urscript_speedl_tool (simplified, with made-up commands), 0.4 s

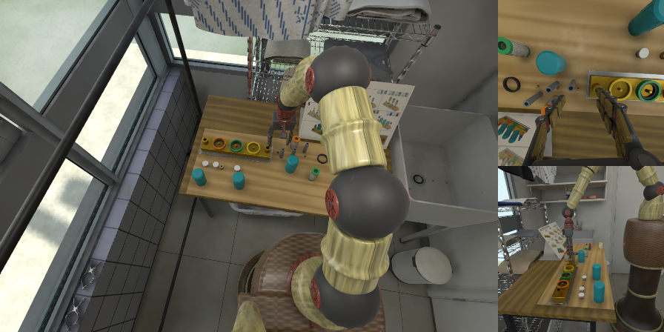R 140 932 584, -1 100 0, -100 -1 5, 68. Base. Camera 1070, 0 90 44, 100 0 0

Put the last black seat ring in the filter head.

speedl(in_tool([0.017, -0.231, -0.022, 0.00, 0.00, 0.00]), a=5)
rq_move(124)
set_base([0.000, 0.000, 0.000])
